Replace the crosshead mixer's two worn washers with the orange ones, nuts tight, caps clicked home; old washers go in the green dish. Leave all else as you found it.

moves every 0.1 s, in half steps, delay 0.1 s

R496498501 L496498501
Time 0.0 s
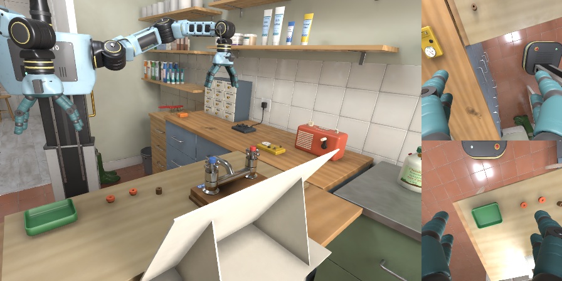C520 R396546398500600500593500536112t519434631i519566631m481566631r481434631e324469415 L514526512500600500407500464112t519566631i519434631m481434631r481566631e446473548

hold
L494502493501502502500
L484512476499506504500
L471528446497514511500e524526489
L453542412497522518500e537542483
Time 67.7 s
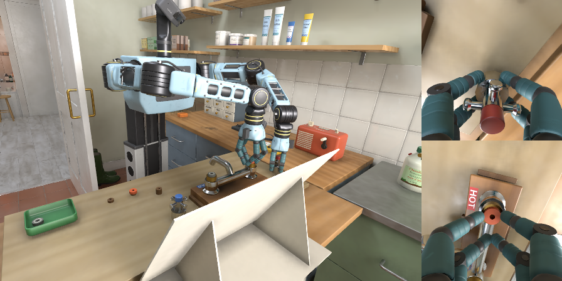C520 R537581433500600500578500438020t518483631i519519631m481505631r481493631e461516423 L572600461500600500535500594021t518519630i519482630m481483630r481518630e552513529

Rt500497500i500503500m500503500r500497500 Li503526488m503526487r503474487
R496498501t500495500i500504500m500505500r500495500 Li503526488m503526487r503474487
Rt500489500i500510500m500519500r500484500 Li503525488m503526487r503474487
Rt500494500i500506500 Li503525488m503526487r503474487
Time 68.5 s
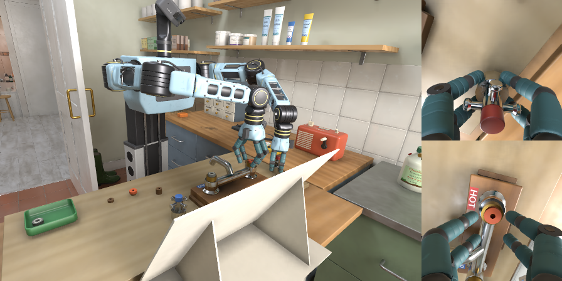C520 R537581433500600500578500438035t518475631i519526631m481525631r481476631e461515423 L572600461500600500535500594021t518519630i519482630m481483630r481518630e552513529

R496486501 Li503525488m503526487r503474487
R496472501 Li503525488m503526487r503474487
R483454491e487474491 Li503525488m503526487r503474487
R463444474e468466476 Li503525488m503526487r503474487
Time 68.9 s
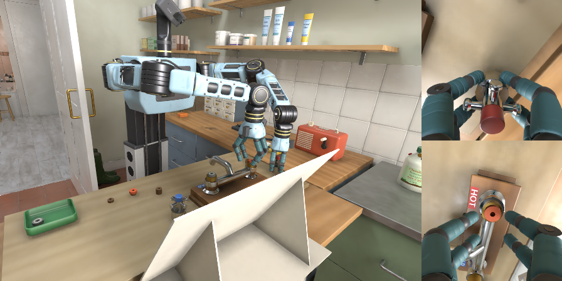C520 R537578433500600500578500438034t518475631i519525631m481525631r481475631e461515423 L572600461500600500535500594021t518519630i519482630m481483630r481518630e552513529

R431446450 Li503525488m503526487r503474487
R403456427 Li503525488m503526487r503474487
R381476411 Li503525488m503526487r503474487
R372492403 Li503525488m503526487r503474487
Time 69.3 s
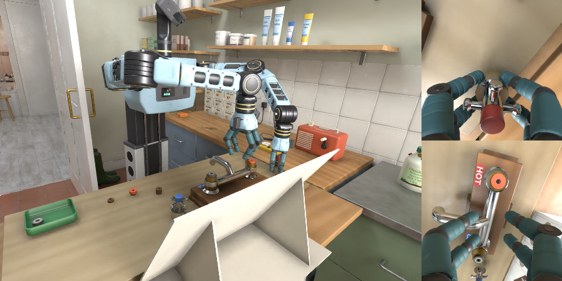C520 R526570425501600499578499438034t518475631i519525631m481525631r481475631e452509416 L572600462500600500535500594021t518519630i519482630m481483630r481518630e552513529

R379512409 Li503525488m503526487r503474487
R393528422 Li503525488m503526487r503474487
R418544441 Li503525488m503526487r503474487
R444554459 Li503525488m503526487r503474487
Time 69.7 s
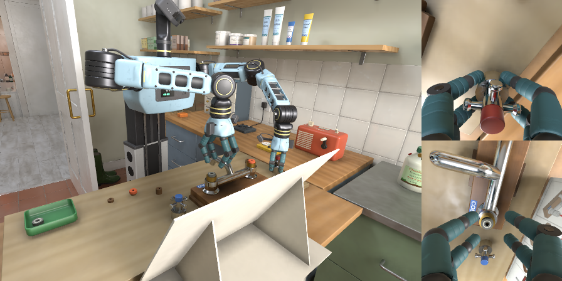C520 R507572409501600500578499438034t518475631i519525631m481525631r481475631e431510407 L572600461500600500535500594021t518519630i519482630m481483630r481518630e552513529

R468552478 Li503525488m503526487r503474487
R485542492 Li503525488m503526487r503474487
R494526500 Li503525488m503526487r503474487
Li503525488m503526487r503474487
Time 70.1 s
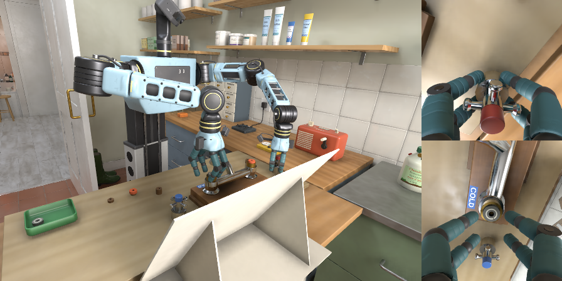C520 R501581405500600500578500438034t518475631i519525631m481525631r481475631e425513405 L572600461500600500535500594021t518519630i519482630m481483630r481518630e552513529

Li503525488m503526487r503474487
Li503525488m503526487r503474487
Li503525488m503526487r503474487
Li503525488m503526487r503474487
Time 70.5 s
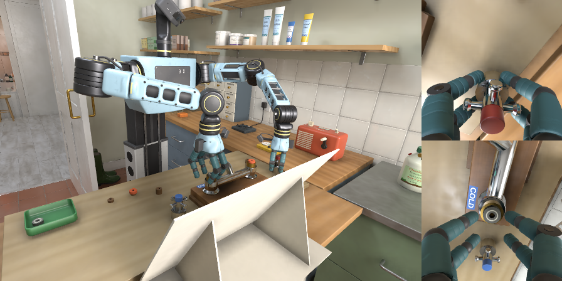C520 R501582405500600500578500438034t518475631i519525631m481525631r481475631e425514405 L572600461500600500535500594021t518519630i519482630m481483630r481518630e552513529

Li503525488m503526487r503474487
Li503525488m503526487r503474487
R501498504 Li503525488m503526487r503474487
Li503525488m503526487r503474487
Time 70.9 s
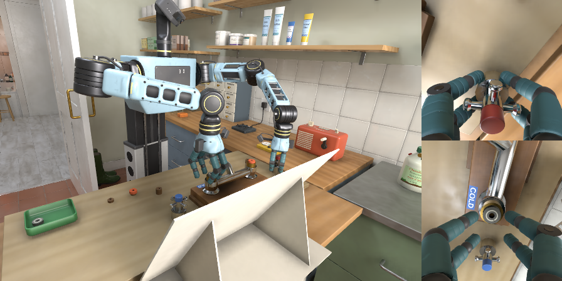C520 R501582405500600500578500438034t518475631i519525631m481525631r481475631e425514405 L572600461500600500535500594021t518519630i519482630m481483630r481518630e552513529

Li503525488m503526487r503474487
Li503525488m503526487r503474487
Li503525488m503526487r503474487
Li503525488m503526487r503474487
